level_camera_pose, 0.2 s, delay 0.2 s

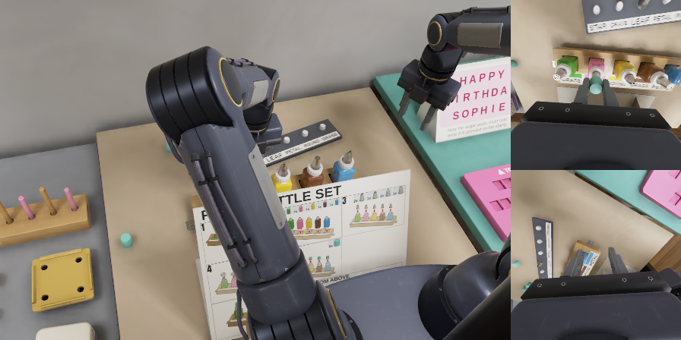R 389 719 742, 0 100 0, 73 0 -68, 47. L 31 784 648, 0 100 0, 96 0 28, 24. Base. Camera 951, 4 78 63, 100 -5 0
R597680435500600500573500432047 L508696412500600500596500528024 B500500500

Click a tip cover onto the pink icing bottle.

L508703412500600500596500528000
